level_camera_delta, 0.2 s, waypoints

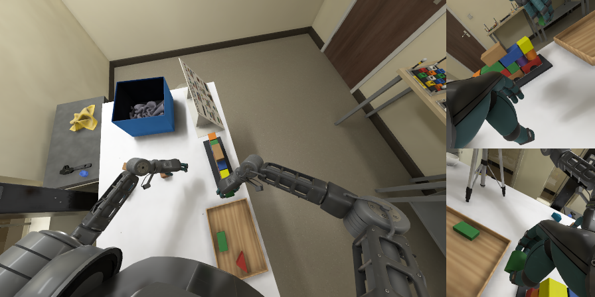R 29 738 61, 7 98 -19, -95 1 -31, 37, tips 15 19 124, 24 72 125, 6 72 126, -10 43 55. L -240 788 173, 2 100 0, -94 1 -34, 62, tips 15 -8 125, 24 -85 126, 7 -85 126, -10 -40 66. Base. Head 17 69. Camera 903, 0 93 36, 100 0 0

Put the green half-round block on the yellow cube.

R494484544500499500485t502522495i499490498m499487496r500499501 L500500500500500500499t500500500i500500500m500500500r500500500
